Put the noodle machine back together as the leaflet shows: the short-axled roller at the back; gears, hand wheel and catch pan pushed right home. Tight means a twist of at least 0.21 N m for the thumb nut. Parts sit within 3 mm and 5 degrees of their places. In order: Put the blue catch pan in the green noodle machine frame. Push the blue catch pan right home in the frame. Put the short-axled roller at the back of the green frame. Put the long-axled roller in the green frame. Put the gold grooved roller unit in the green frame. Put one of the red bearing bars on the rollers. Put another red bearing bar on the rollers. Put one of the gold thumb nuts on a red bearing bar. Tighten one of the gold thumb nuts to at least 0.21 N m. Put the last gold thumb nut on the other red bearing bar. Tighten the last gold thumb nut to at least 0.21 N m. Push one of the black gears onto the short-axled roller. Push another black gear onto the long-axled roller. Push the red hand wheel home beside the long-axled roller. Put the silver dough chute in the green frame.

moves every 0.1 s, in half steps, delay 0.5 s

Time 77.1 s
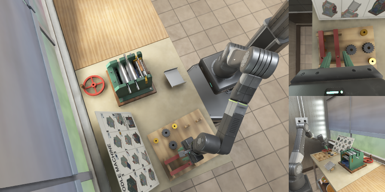C572 R543770257468593483455501589038e604670336

R474530492
R476534492
R484526494
R490520498
R493516499
R498508501
hold
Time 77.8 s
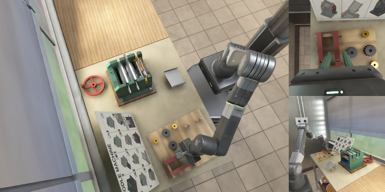C572 R541773256468593484455500589038e602673333

hold
R501498502500498500462
hold
hold
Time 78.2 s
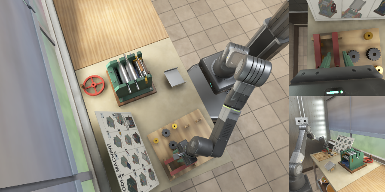C572 R538779255467593484455500589038e600676330

hold
hold
hold
hold
hold
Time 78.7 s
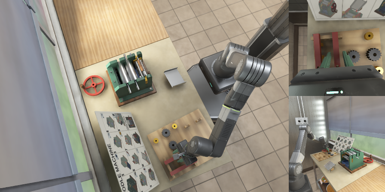C572 R538779255468593484454500589038e600676330

R502468504
R504440509
R514428529500502500500
R523438553
R527444574500504500500
R520448588
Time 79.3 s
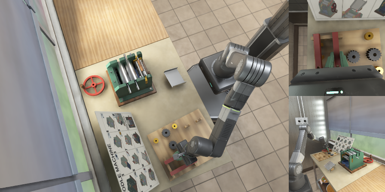C572 R538779255468593484454500589018e600676330

R495450591500504500500
R467450589
R447452583501504502500
R438454579
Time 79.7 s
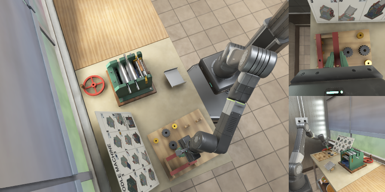C572 R539768259468593484455500589018e603669339

R434456574500502500500
R433458568500502500500
R442466555
R456474541501502502500
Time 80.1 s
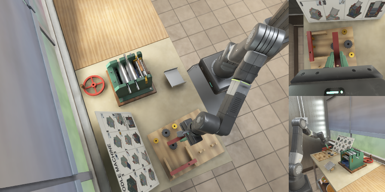C572 R539756279467593484457500590018e607660355

R466480532
R469480528500502500500
R457474539
R440468556500502500500
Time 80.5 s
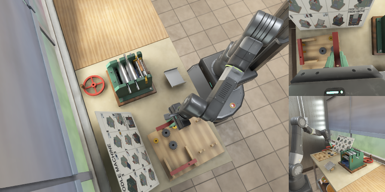C572 R527748293467593485459500591018e604657364

R430464567
R428464572501504502500
R431466578
R435468581
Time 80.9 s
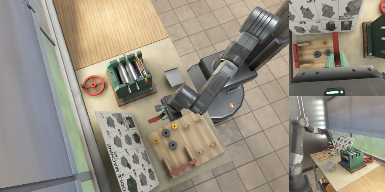C572 R518744301467593486460500591018e602657366

R436470584
R440474587501502502500
R446478591
R452482594500502500500
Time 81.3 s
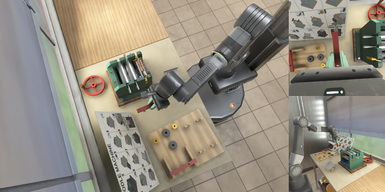C572 R504737313467593486461500592018e598657370

R458488598
R465492601
R470496603501502502500
R474500606
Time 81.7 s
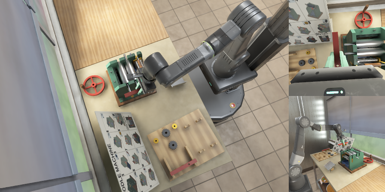C572 R488731333466593487462500593018e592658374

R475500605
R476502603
R479510586
R486522562
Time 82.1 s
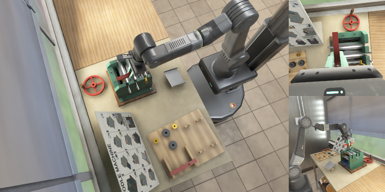C572 R478729353466593487463500593018e588658380

R494524534
R499520512
R503510501
hold
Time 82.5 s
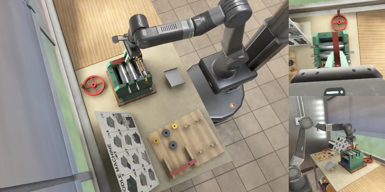C572 R473729373466593487463500593018e584659386

hold
hold
hold
R504496498
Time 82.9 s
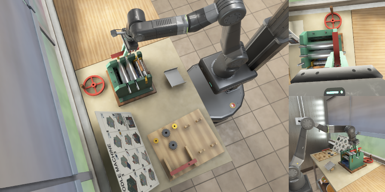C572 R470735385466593487464499593018e581660389

R503496496
hold
hold
hold
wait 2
